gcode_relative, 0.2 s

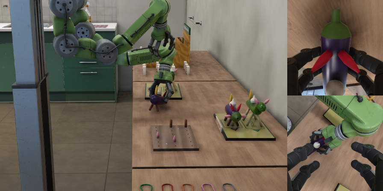R 510 36 312, 8 54 -84, 74 53 41, 65, tips 18 -45 147, 18 36 147, -18 37 147, -18 -37 147. L 507 77 49, -18 -40 -90, 91 -41 1, 39, tips 19 27 146, 18 -28 146, -18 -29 146, -18 30 146. Base. Camera 357 -1936 646, 3 96 -27, 100 -3 0

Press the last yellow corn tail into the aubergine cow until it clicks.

T1 G91 G1 X-2.3 Y0.7 Z-7.1 A-2.4 B-3.6 C10.4 S45.8
T1 M100 (thumb) 0.0 5.6 0.0
T1 M100 (index) 0.0 -7.2 0.0
T1 M100 (middle) 0.0 -7.6 0.0
T1 M100 (ring) 0.0 7.1 0.0
T2 G91 G1 X-0.4 Y0.8 Z-8.1 A0.3 B0.1 C0.0 S24.0
